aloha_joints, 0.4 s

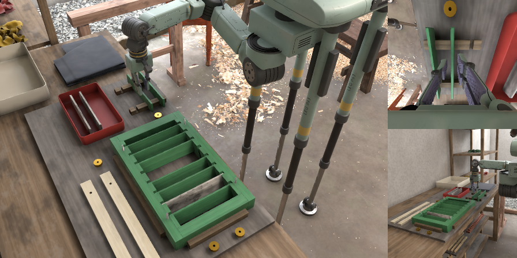R joints 100 101 -79 114 -76 95 -72, 552 -291 96, 0 0 -100, 100 -4 0, 22. Torso joints 586. Base. Camera 1007 747 981, -39 -59 -71, -83 56 0
[1.749, 1.764, -1.382, 1.989, -1.318, 1.660, -1.261, 0.19, 0.586, 0.000, 0.000, 0.000]

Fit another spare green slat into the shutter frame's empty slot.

[1.748, 1.746, -1.410, 1.993, -1.343, 1.644, -1.263, 0.19, 0.586, 0.000, 0.000, 0.000]
